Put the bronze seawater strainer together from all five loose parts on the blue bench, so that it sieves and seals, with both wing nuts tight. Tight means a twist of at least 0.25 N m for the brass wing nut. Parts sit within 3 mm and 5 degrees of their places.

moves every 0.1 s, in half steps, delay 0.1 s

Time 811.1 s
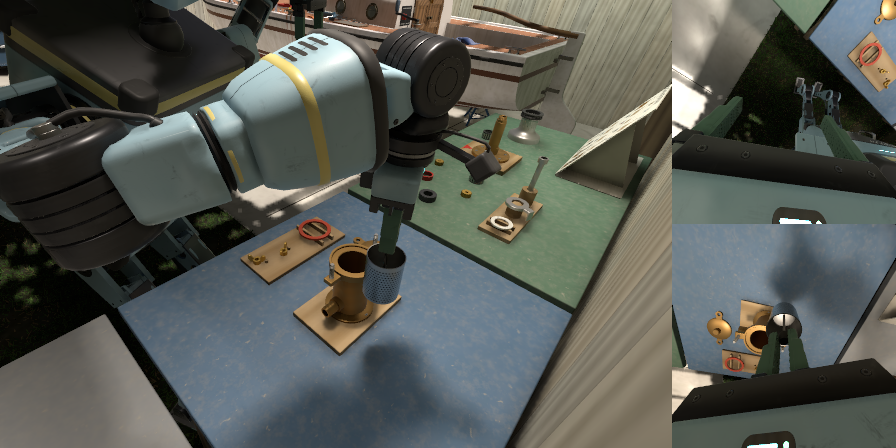C537 R520573343500600500470500405013e454537311 L486548494500600501470501405110e449521555

R467474580
R473506567
R484532541
R493540519
R498534506
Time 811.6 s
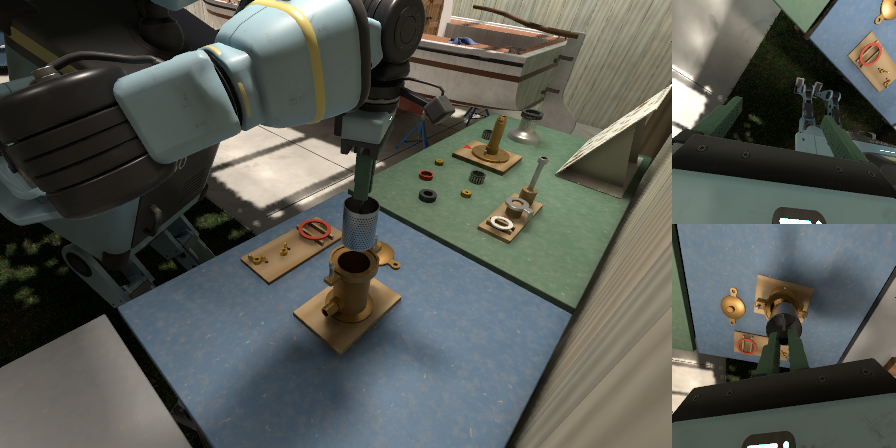C537 R514572360500600499470499405013e455535314 L486548494500600501470501405110e449521555

R499518502
R500506500
hold
hold
hold
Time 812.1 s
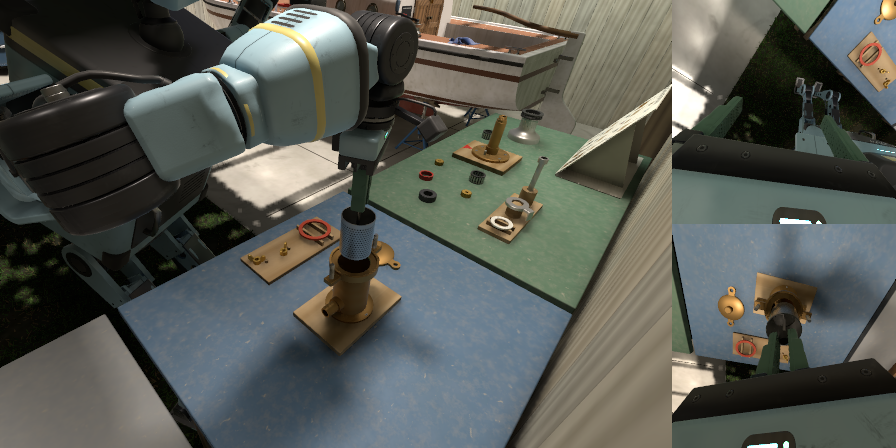C537 R514576361500600500470500405013e455536313 L486548494501600501470501405110e449521555

hold
R502512501
R502524501
R500530500
R500528500
R500528500
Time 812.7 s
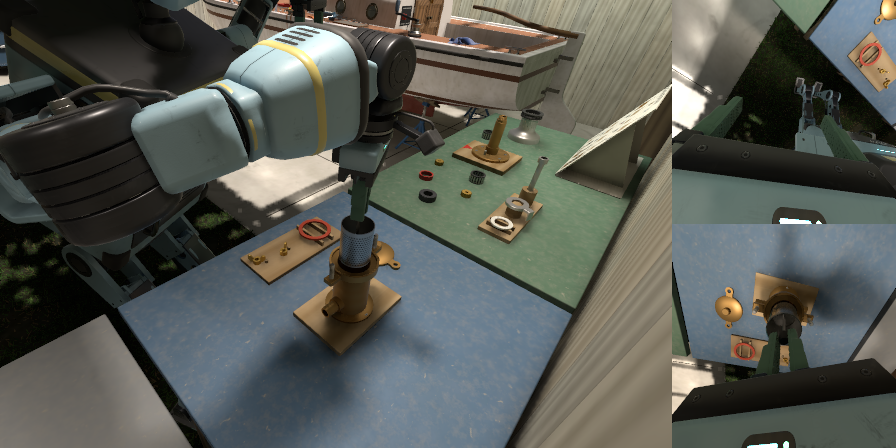C537 R514582361500600500470500405013e456539312 L486548494501600501470501405110e449521555

R500534500
R500550500e498518491
R500570500e499526489
R500580500
R500578500
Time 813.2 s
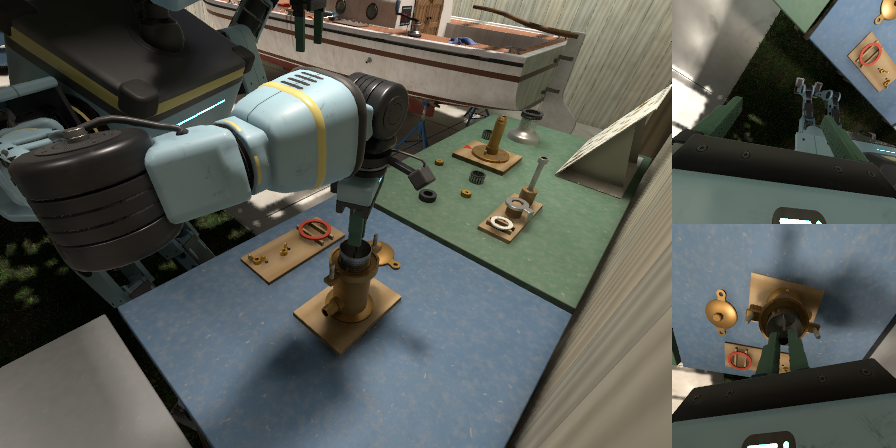C537 R514597361500600500470500405013e456545310 L486548494500600501470501405110e449521555

R499560502
R500542500
R500522500
R498512499
R500504500
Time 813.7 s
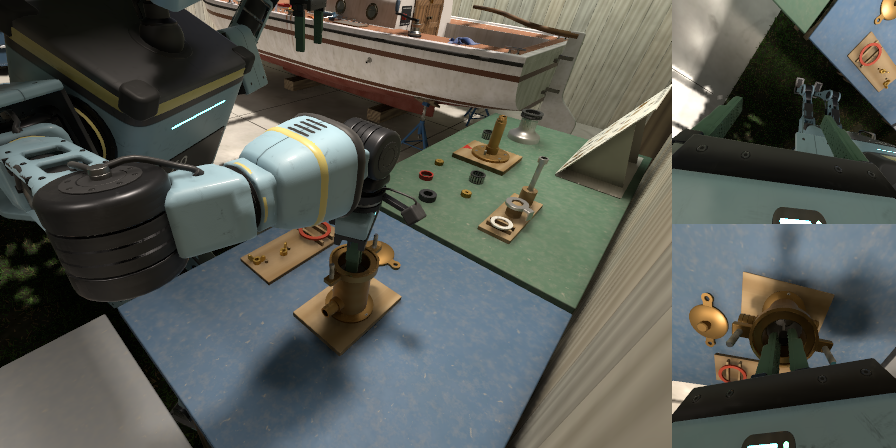C537 R514608361500600500470500405013e457551309 L486547494501600501470501405110e449521555

hold
hold
R500500500501500498514
R500500500501500498509
hold
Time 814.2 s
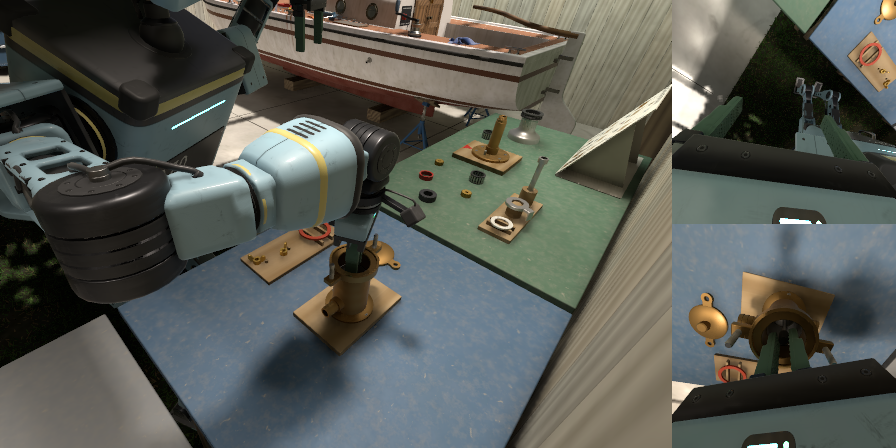C537 R514608361501600500470500405022e457551309 L486548494501600501470501405110e449521555

hold
R500498500
R500486500
R500468500
R499442502
R498426508499500502540e498462508
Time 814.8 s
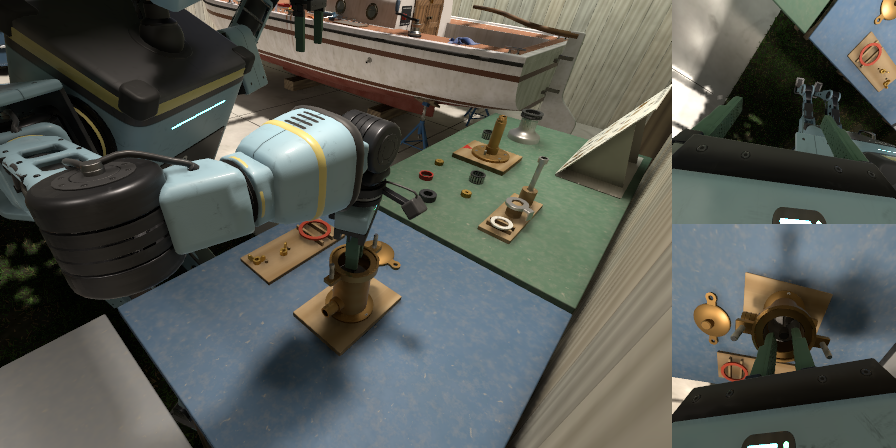C537 R514601361501600500470500405022e456548309 L486548494500600501470501405110e449521555

R490432528499500502540e503460518
R480452557500500500540e511464526
R469484581500500500540
R467502593500500500540
R464520596500500500527
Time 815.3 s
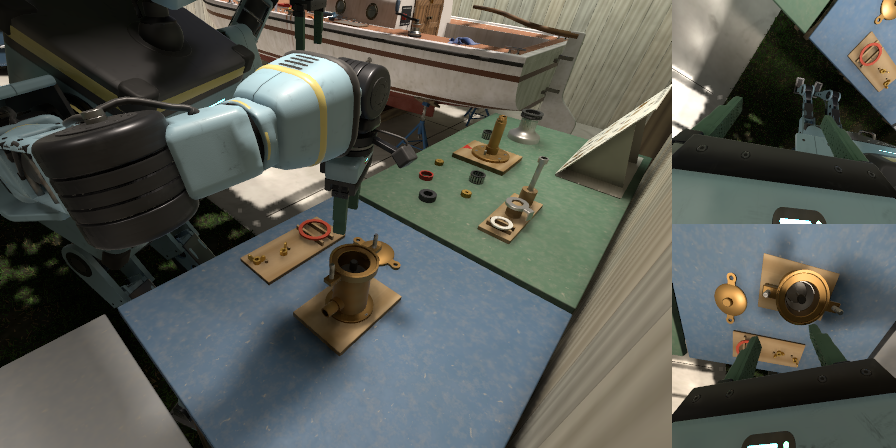C537 R509591374501600500470500405075e458541314 L486548494500600501470501405110e449521555

R464530596
R468540591
R469548589
R468560584e534520555
R472566575e529522552
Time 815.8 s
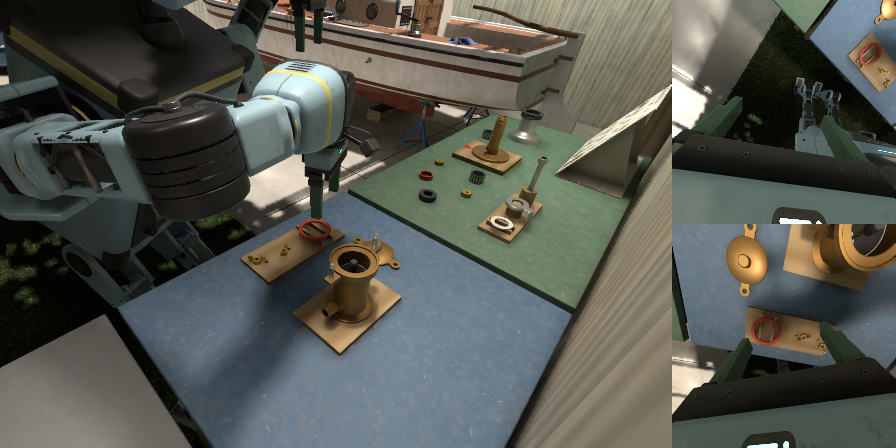C537 R500601399501600500470500405095e468543328 L486548494501600501470501405110e449521555

R476574564e526528547
R482576549502500501500
R487564530
R494546515
R498528506
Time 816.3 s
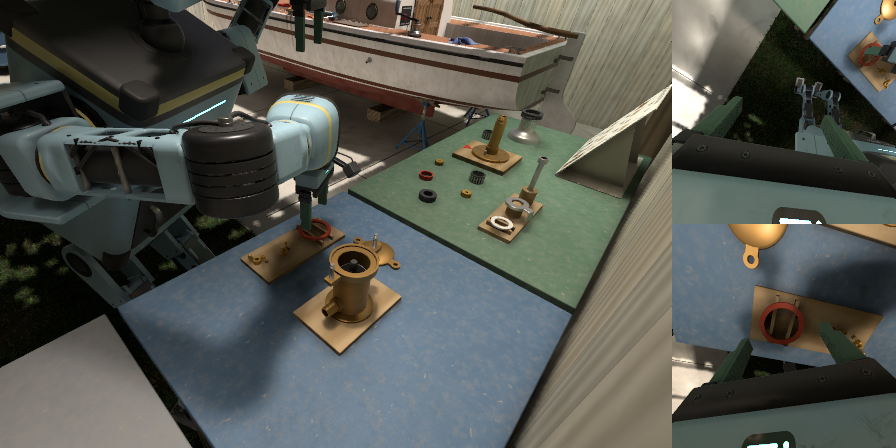C537 R495619412500600500470500405095e474551339 L486547494501600501470501405110e449521555

R500516500
hold
R500502500
hold
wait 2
R502510501500500500494
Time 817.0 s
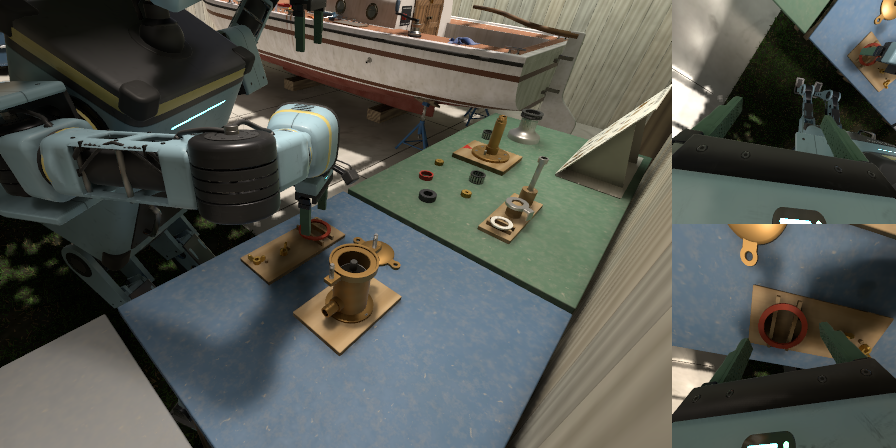C537 R495622413500600500470500405095e475553340 L486548494501600501470501405110e449521555

R504520501
R501524502
R502522501
R502518501
R500512500499500502500
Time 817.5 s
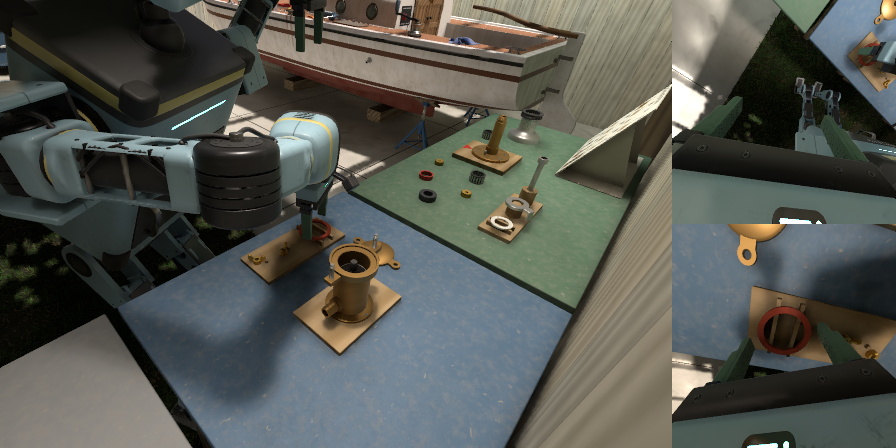C537 R495627413500600500470500405089e475556341 L486548494501600501470501405110e449521555

R500506500
hold
hold
R500500500500500500460
R500500500500500500460
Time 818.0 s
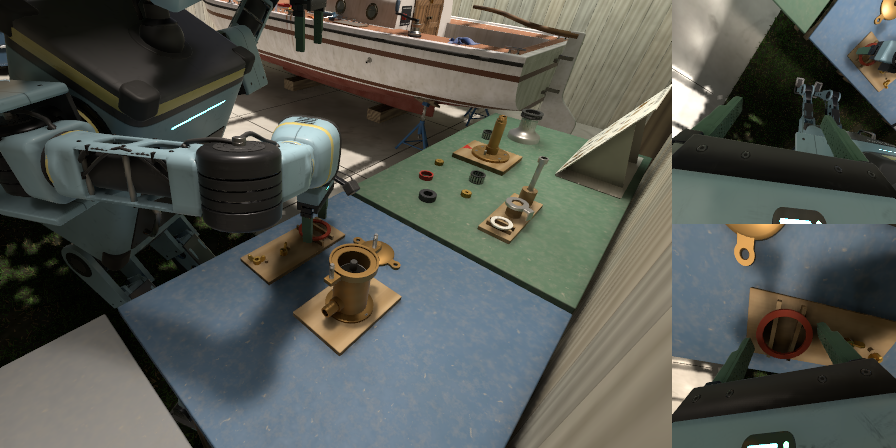C537 R496629413500600500470500405089e475557341 L486548494501600501470501405110e449521555

R500500500500500500460
R500500500500500500460
R500500500500500500490
R500500500500500500490
R500500500500500500490
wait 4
R501486498
R502468494
R507446477
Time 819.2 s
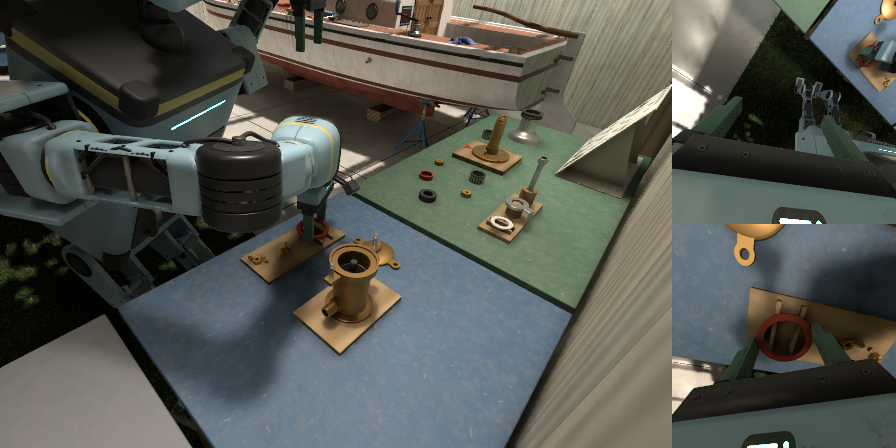C537 R496626413500600500470500405074e475555340 L486548494500600501470501405110e449521555

R514432458500498500500
R520424443500496500500
R525420434500494500500e472456453
R527422429500492500500
R527426427500490500500
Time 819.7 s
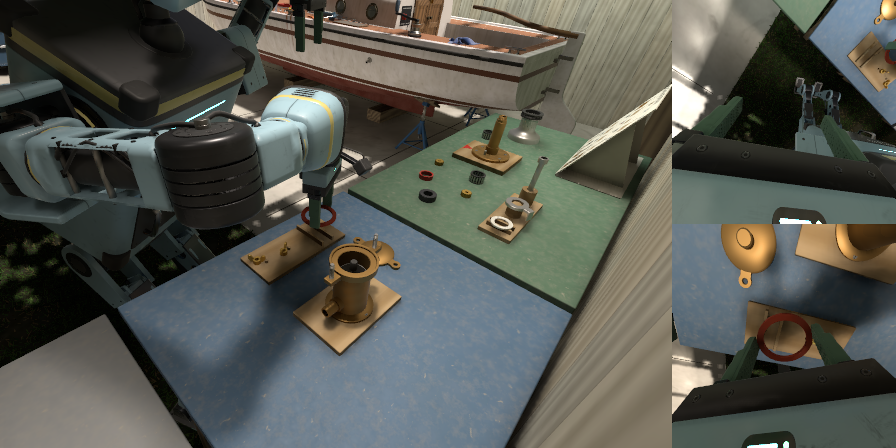C537 R500609401500600500473500404074e470547331 L486547494501600501470501405110e449521555

R528430423498488499500
R529432421498486499500
R530438417499488502500
R531446413500490500500
R531464411498492499500e470488467
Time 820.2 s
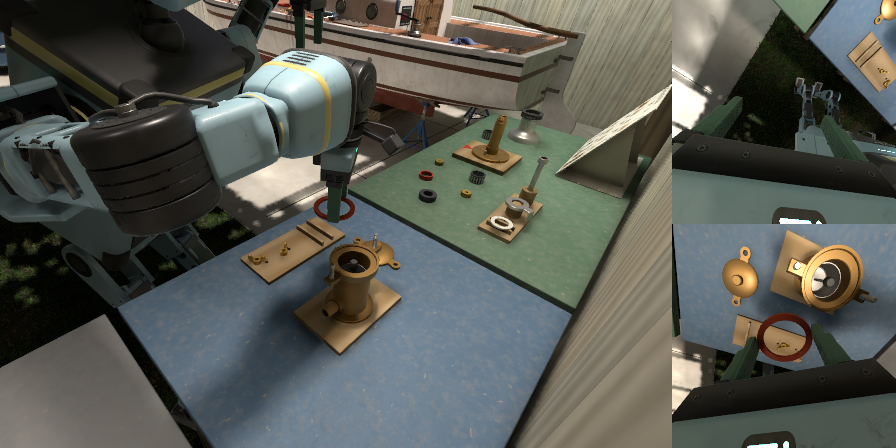C537 R507590380500600500483500401074e462541319 L486548494501600501470501405110e449521555

R528488416498494499500
R522526436500496500500
R516558459500496500500
R507562481
R502548494
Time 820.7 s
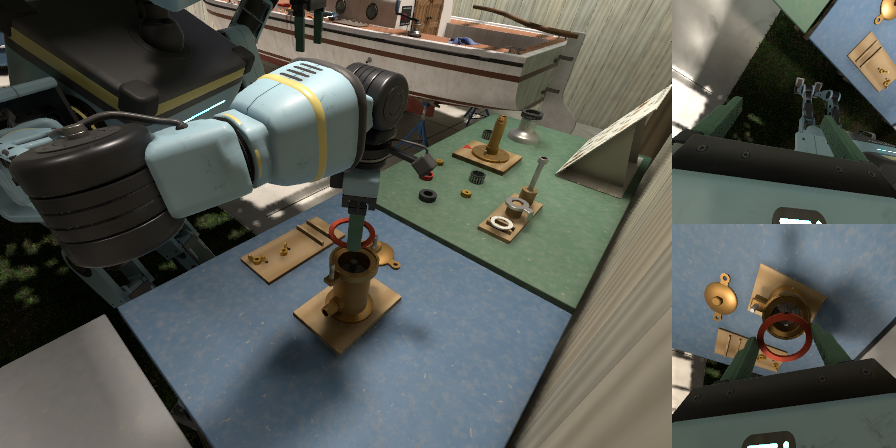C537 R514592361500600500489500401074e456544311 L486548494501600501470501405110e449521555

R500530500
R499516502
R500506500
hold
R500500500
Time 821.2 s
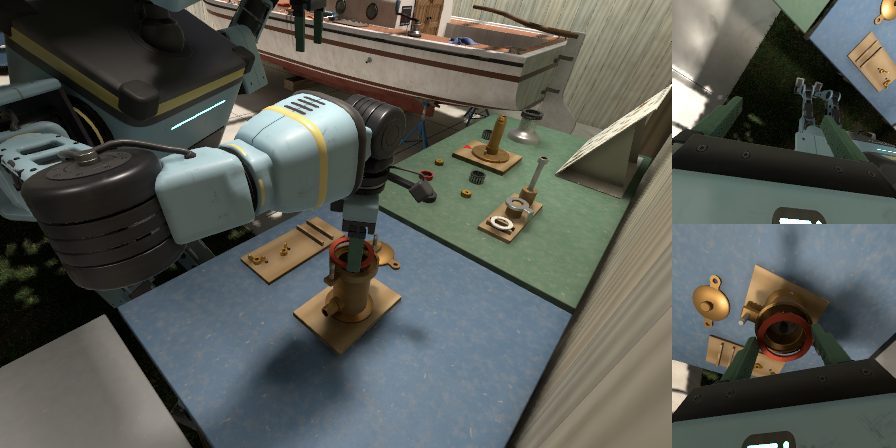C537 R514599360500600500489500401074e456547310 L486547494501600501470501405110e449521555

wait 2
R506508502
R510514501
R508516500
R502514499
R500510500
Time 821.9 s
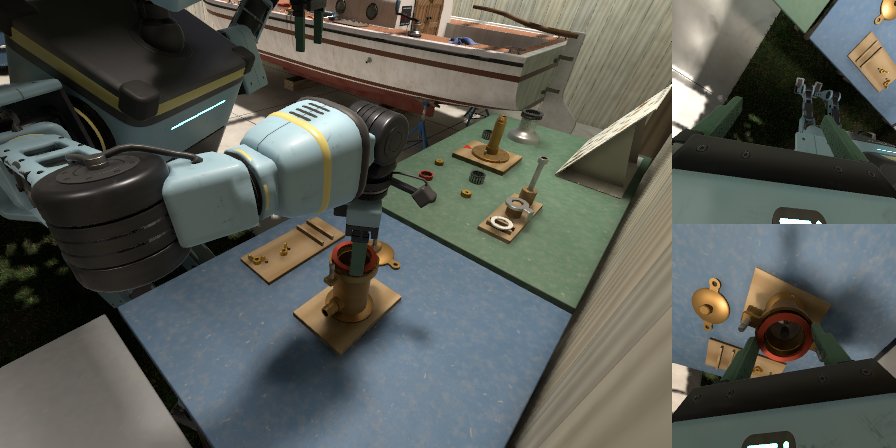C537 R515602361500600500489500401074e457549310 L486548494501600501470501405110e449521555

R500506500
R500504500
R500502500500500500514
R500500500500500500512
hold
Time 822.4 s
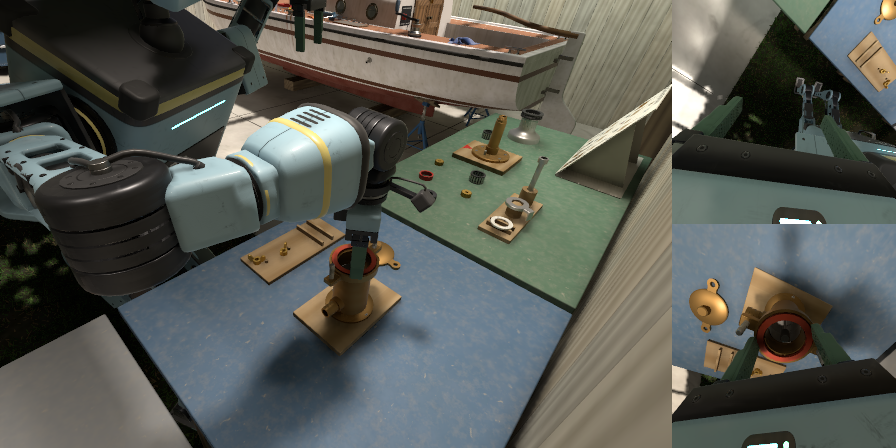C537 R515603361500600500489500401084e457550310 L486548494501600501470501405110e449521555

R500498500
hold
hold
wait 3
R500484500
R500466500
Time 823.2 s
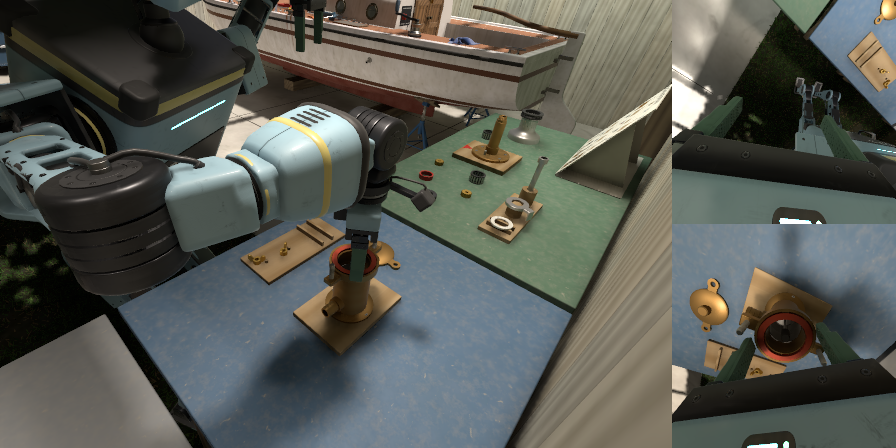C537 R515603361500600500489500401086e457549310 L486548494501600501470501405110e449521555

R503452505e500472506
R506448516500500500460e507468519
R517452544500498500460e524470540
R529462575500494500464
R536478593498488499500
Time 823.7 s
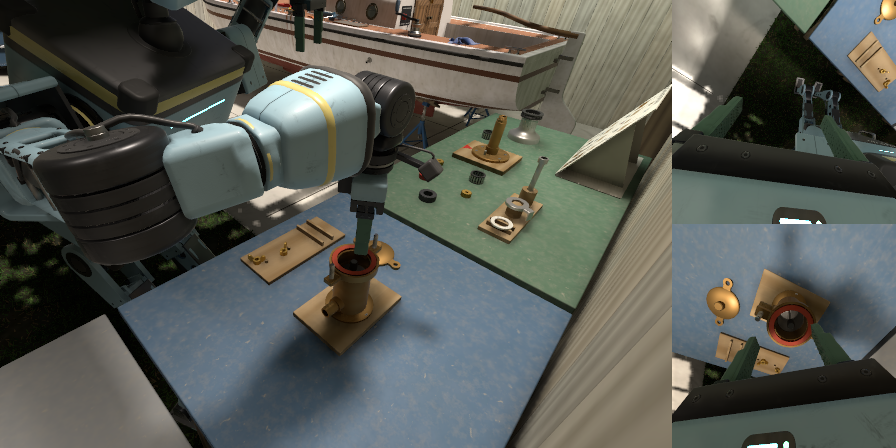C537 R518590367500600500491500400059e462542319 L486548494500600501470501405110e449521555

R538494600500484500500
R539522598500480500500
R535544589501478498500
R529570575501478498500
R523586558501480498500
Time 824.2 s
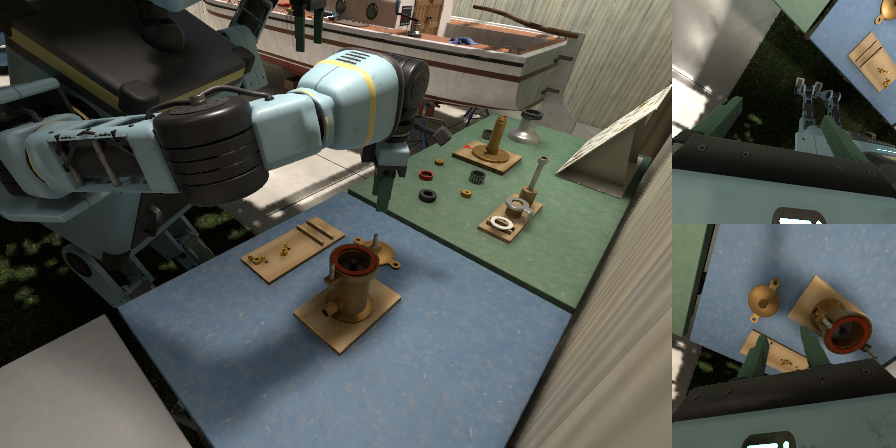C537 R528595392500600500508500400045e474547340 L486548494501600501470501405110e449521555

R516598540501484498500e517546534
R509598526501490498500
R505580512500494500500
R503556505
R502530501501498498500
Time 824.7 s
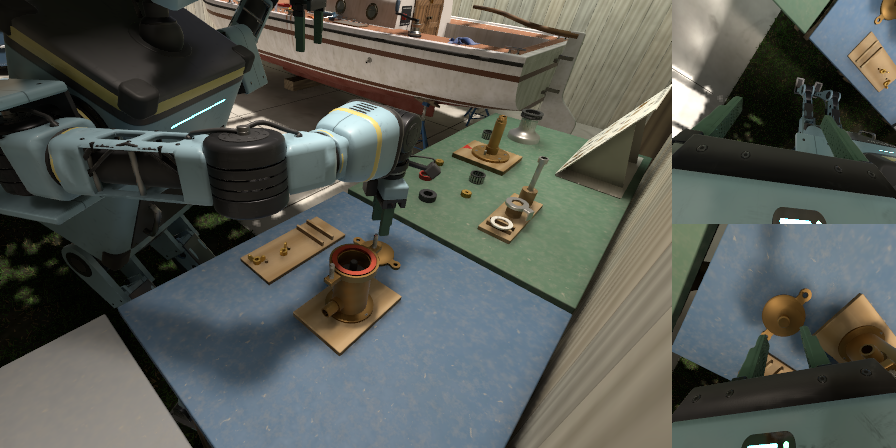C537 R531618401500600500518500402045e477558347 L486548494501600501470501405110e449521555

R498518499
hold
hold
R502500501
hold
R500500500
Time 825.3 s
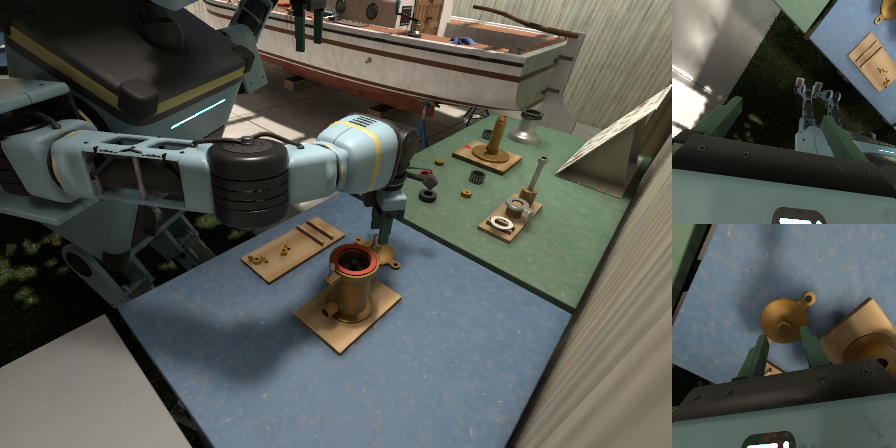C537 R531621401500600500519500402045e477559346 L486548494501600501470501405110e449521555

hold
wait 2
R500516500500500500493
R498532499
R498538499
R500534500
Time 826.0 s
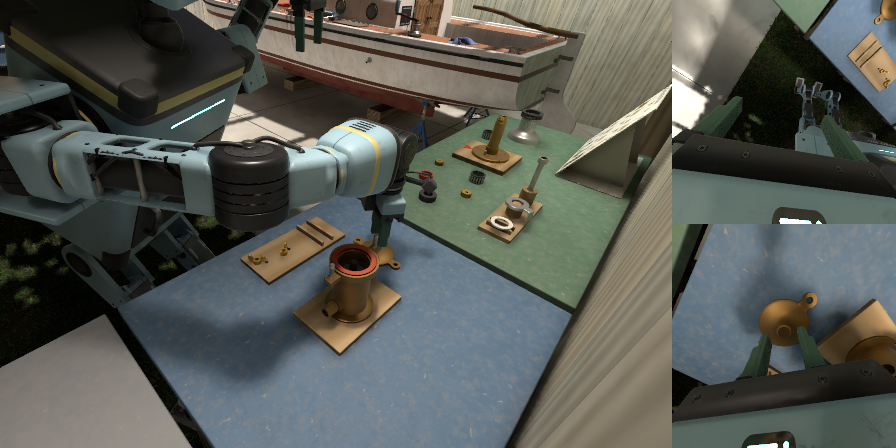C537 R531625401500600500519500402038e477561346 L486548494501600501470501405110e449521555

R500526500
R500514500499500502500
R500506500
hold
hold
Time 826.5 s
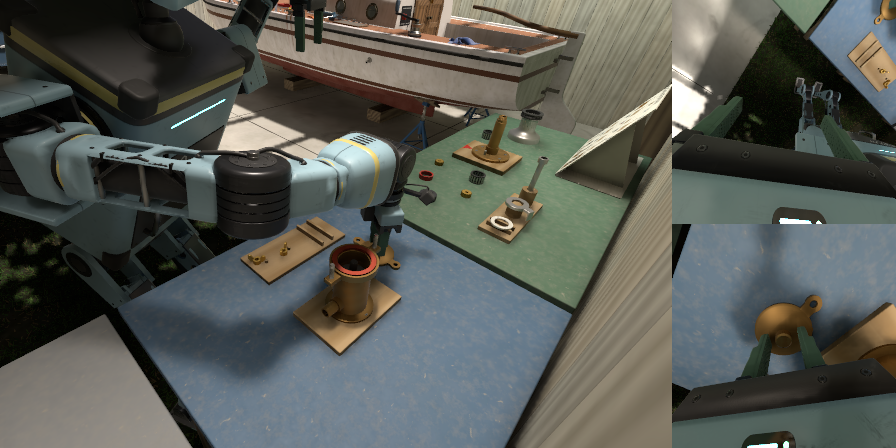C537 R531631401499600500519500402038e477564347 L486548494501600501470501405110e449521555

R500498500500500500463
hold
hold
R500500500
hold
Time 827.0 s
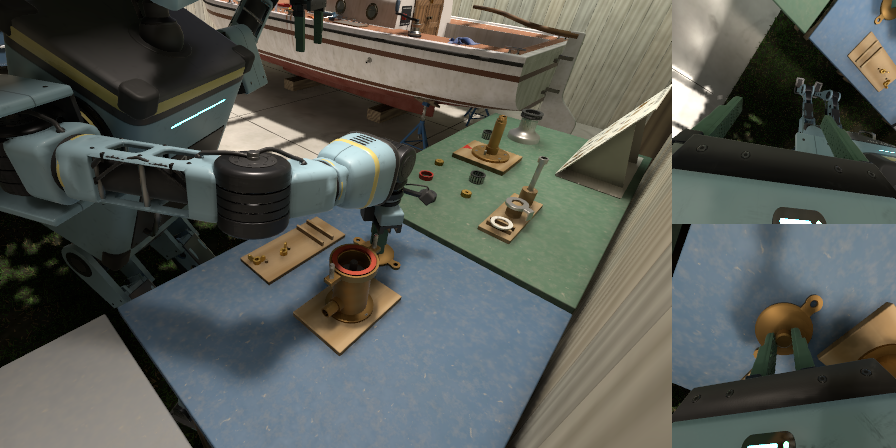C537 R531630401499600500519500402022e477564347 L486548494501600501470501405110e449521555

hold
R500486500
R500468500
R500436500
R500412500
R500398500
R500394500501502498500
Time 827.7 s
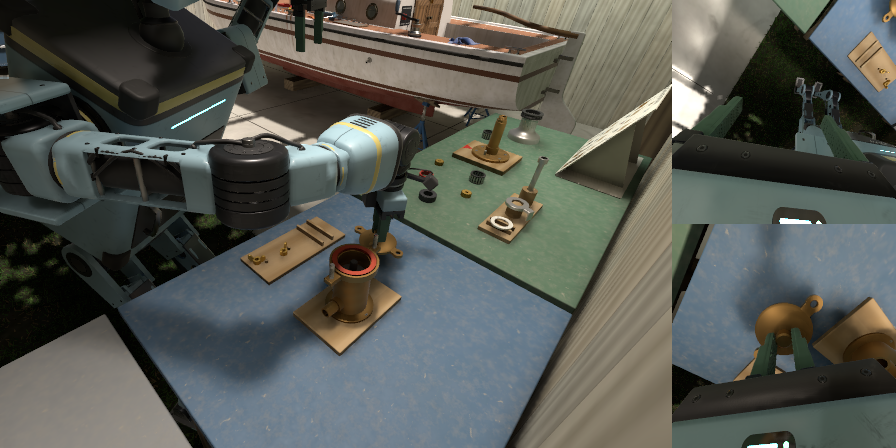C537 R531616400499600500519500402022e477555346 L486547494501600501470501405110e449521555

R499398498501506498500
R496402491500512500500
R489414474500526500500
R481430457500544500500e479456463
R477450442500566500500e474464447
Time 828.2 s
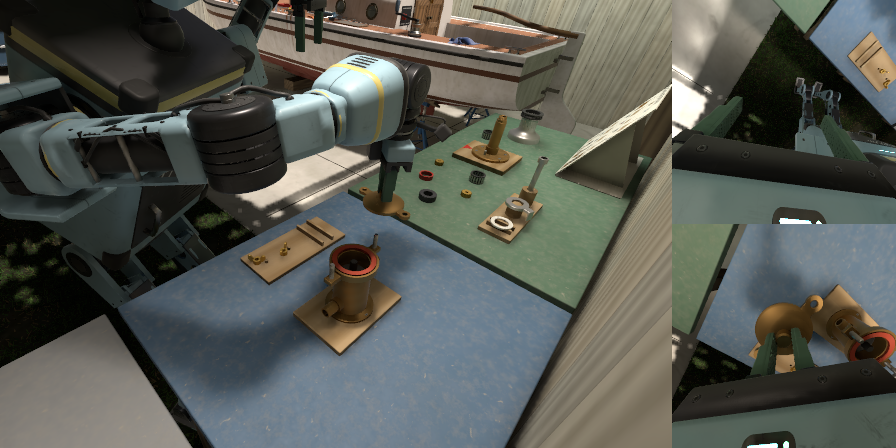C537 R529592397500600500504500400022e473543342 L486548495500600501470501405110e449521555

R474464437502584501500e471468442
R474480438501592502500
R474484438499594502500
R472494438499592502500
R472496432500590500500
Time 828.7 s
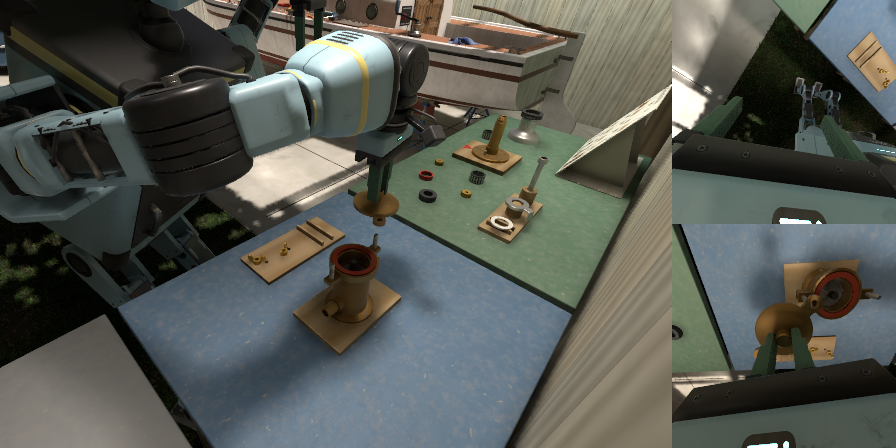C537 R522585380500600500432500427022e465537326 L486548494501600501470501405110e449521555

R469506425500578500500e456494435
R467512424500562500500e455494439
R474514438500540500500
R482512460500520500500
R491512481
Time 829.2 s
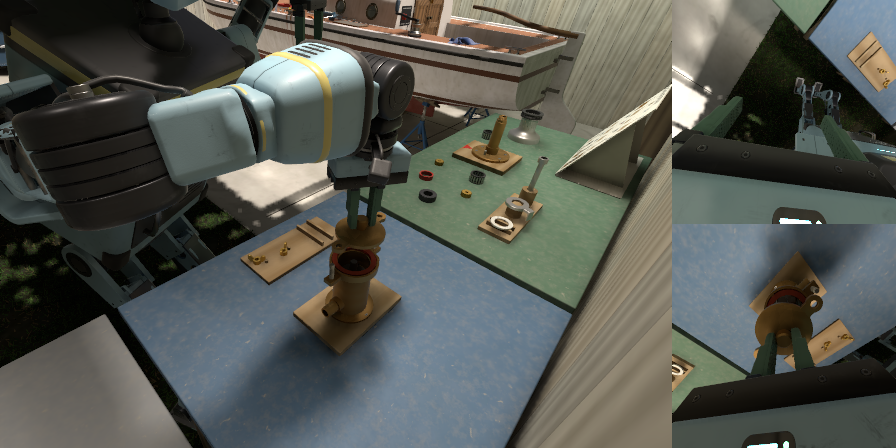C537 R515588363501600500403501474022e456536314 L486547494501600501470501405110e449521555

R496506493500502500500
R499502498
hold
hold
hold
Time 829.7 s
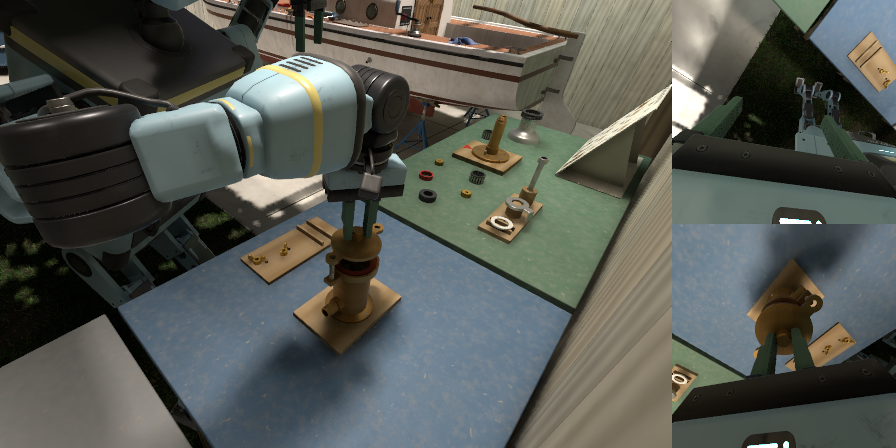C537 R514590360501600500403501478022e454538311 L486548494500600501470501405110e449521555

hold
R499504502
R499510504
R499514502
R501512502
R500514500
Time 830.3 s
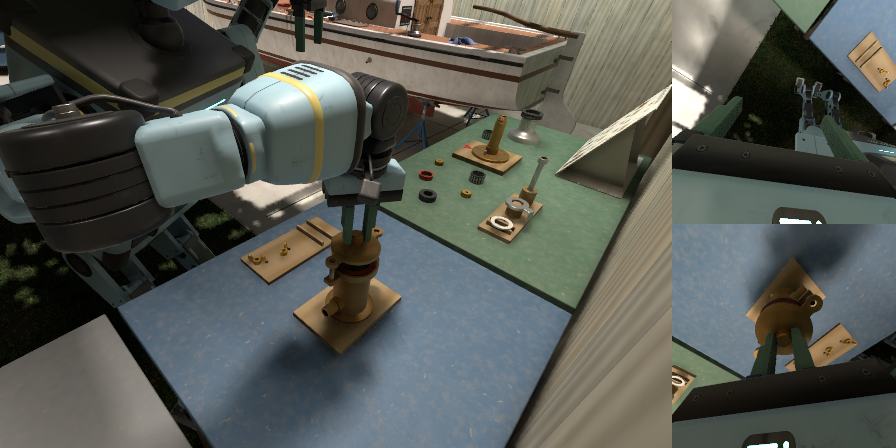C537 R514593361501600500403501477022e455539311 L486548494500600501470501405110e449521555

R500516500
R498518499
R498516501
R499512502
R500506500
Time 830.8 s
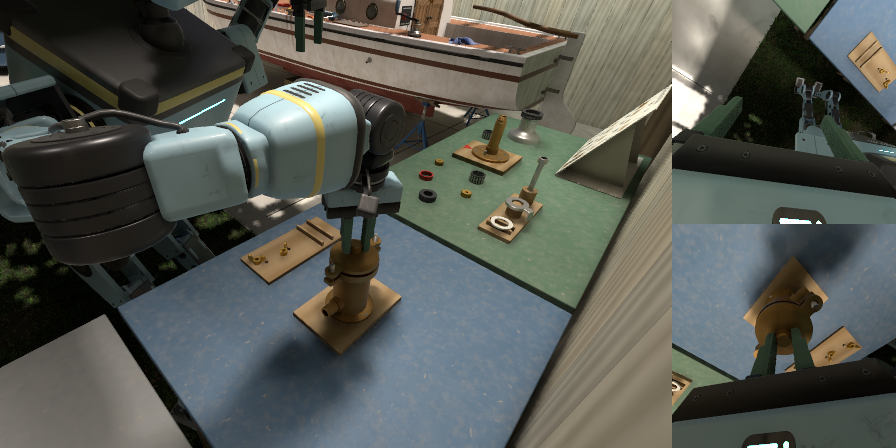C537 R514598361501600500403501477022e455542310 L486548494501600501470501405110e449521555

hold
R500498500
hold
hold
R500502500500500500515
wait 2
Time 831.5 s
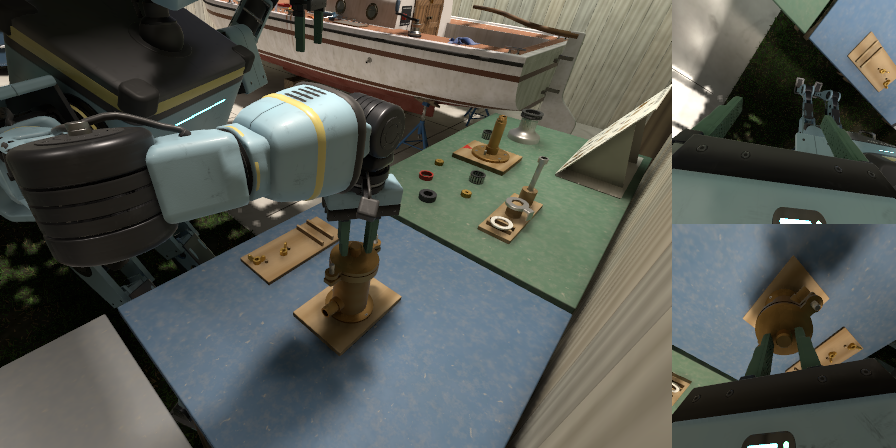C537 R514599361500600500403500478037e456542311 L486548494501600501470501405110e449521555

hold
R500492500
R500478500
R491464508500498500500
R480456519500494500500
R462464537500486500517e496474507
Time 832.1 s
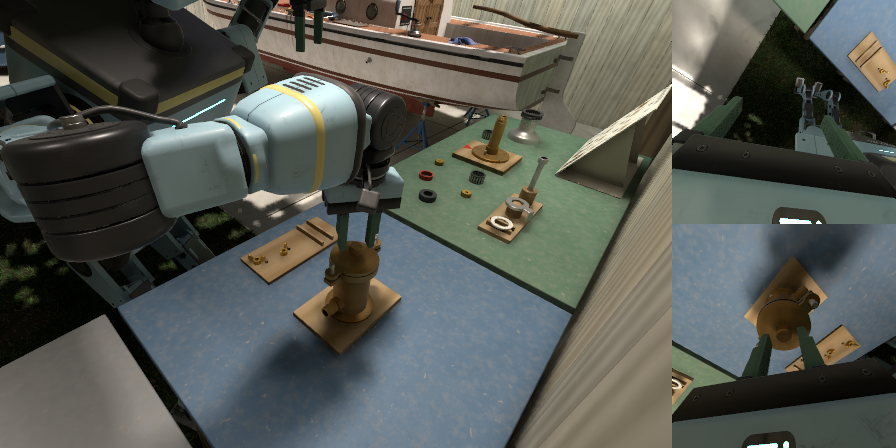C537 R513595361500600501403501477037e455540311 L486548494500600501470501405110e449521555

R442480558500476500500e496476507
R431502568499460502500e502486509
R428516569499442502500
R428530569500428500500
R433542566502420501500
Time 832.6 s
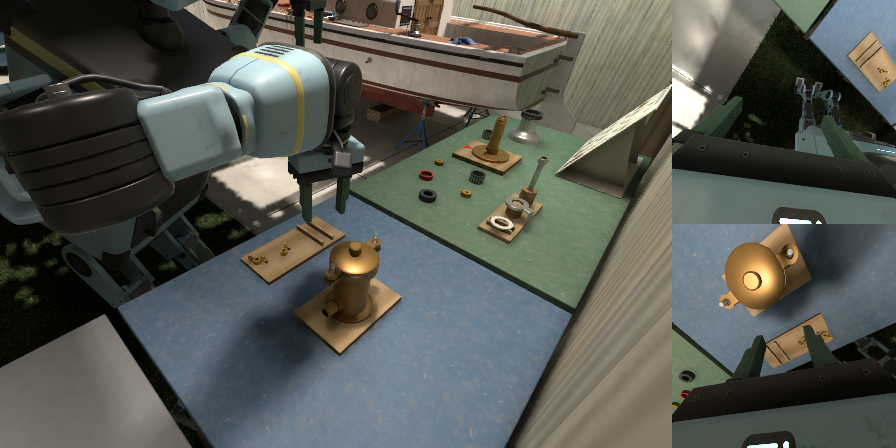C537 R496592378500600500418500442054e456537313 L486547494501600501470501405110e449521555

R437554561502422501500
R443564554500428500500e527530520
R454574545500442500500e529534523
R465582534499460502500e527542522
R475576522501476502500e520540516
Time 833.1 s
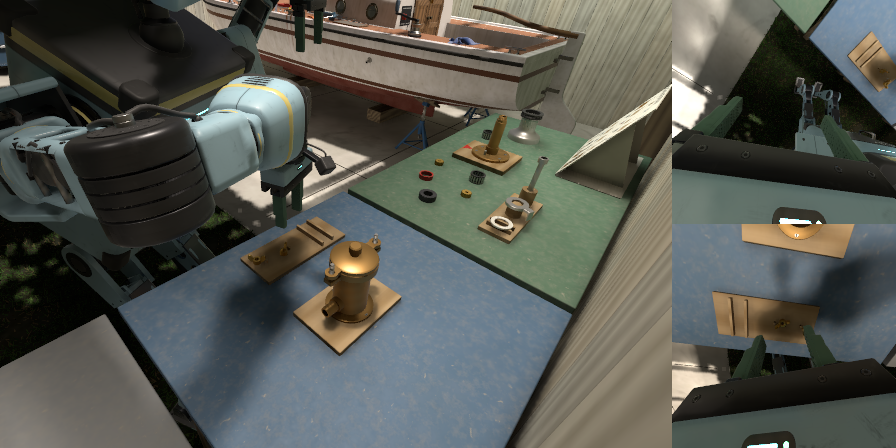C537 R481609393500600500469500405054e464546319 L486547494501600501470501405110e449521555

R487558511502486501500
R495538503
R499520502500498500500
R500510500
hold
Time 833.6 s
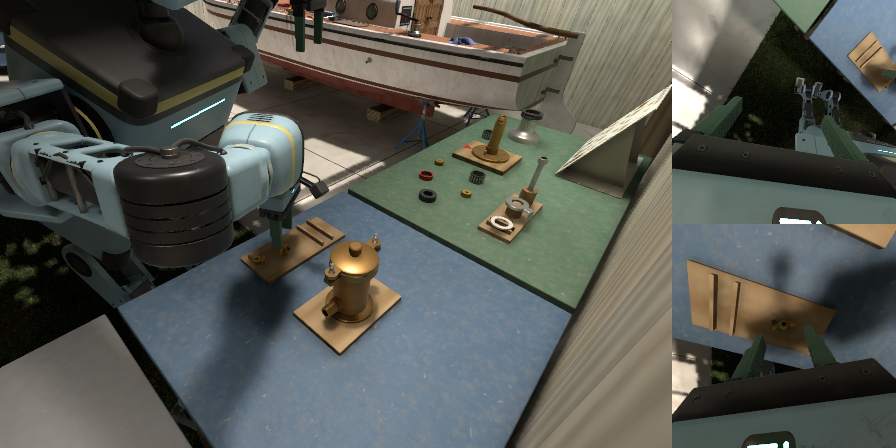C537 R479621395500600500478500402054e466551321 L486548494501600501470501405110e449521555

hold
hold
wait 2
R502516501500500500494
R502530501
R500536500500498500500
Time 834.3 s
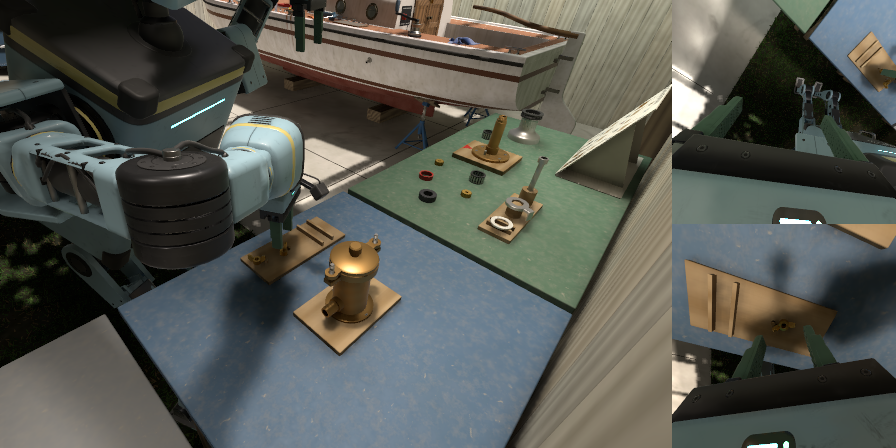C537 R479624395500600500478500402048e466554321 L486547494501600501470501405110e449521555

R500532500
R500524500
R500512500
hold
hold
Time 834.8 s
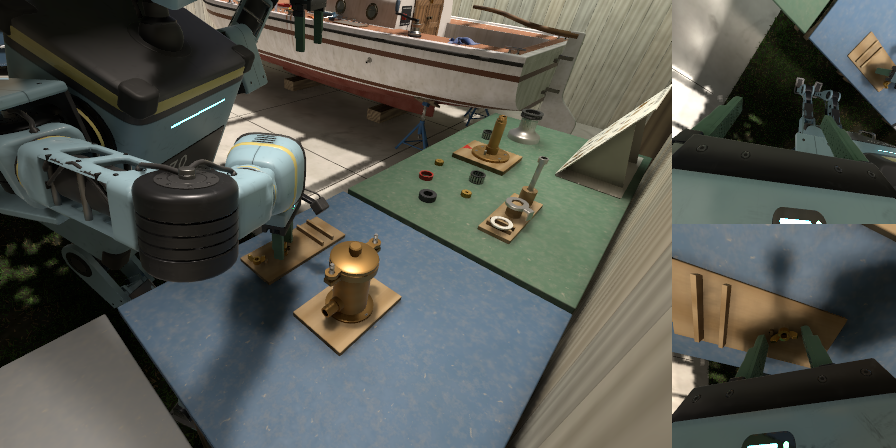C537 R479630395500600500479500402048e467557321 L486548494501600501470501405110e449521555

R500500500501500498460
R500500500501500498460
R500500500500500500460
R500500500500500500490
R500500500500500500490
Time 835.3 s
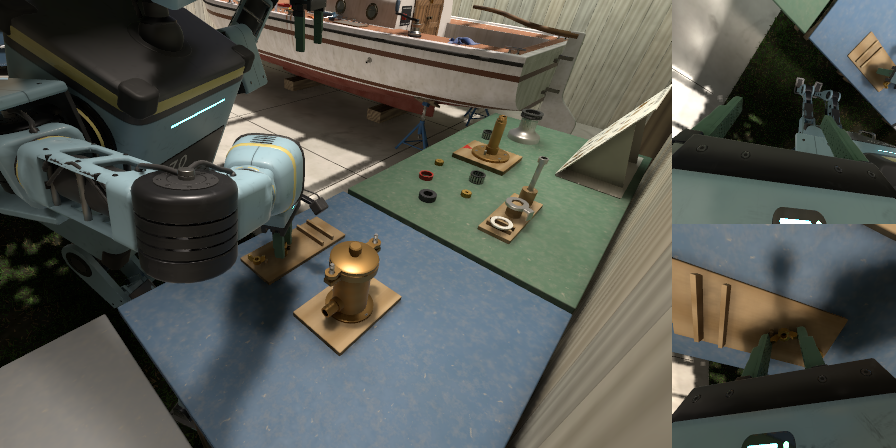C537 R479630395500600500479500402037e466557321 L486548494501600501470501405110e449521555

R500500500500500500490
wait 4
R500486500
R500468500
R504442495
R508422486
